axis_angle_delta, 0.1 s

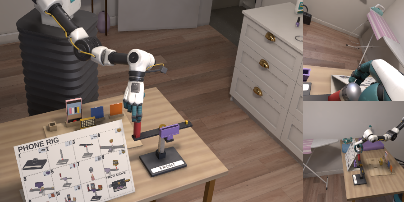R 590 -509 277, 0 0 -100, 24 -97 0, 40, tips 15 18 125, 24 73 125, 6 73 125, -10 43 57, -23 42 51. Base. Camera 1055 -1870 1373, -23 78 -58, 94 32 5

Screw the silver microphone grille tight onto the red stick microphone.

position: 0.1 0.0 0.0; rotation: 0.00 -0.01 1.00 25.7; gripper: 4.3; thumb: 0.0 -0.1 0.0; index: 0.0 0.2 0.0; middle: 0.0 0.3 0.0; ring: 0.0 -0.2 0.4; little: 0.1 -0.1 0.3
base: 0.0 0.0 0.0
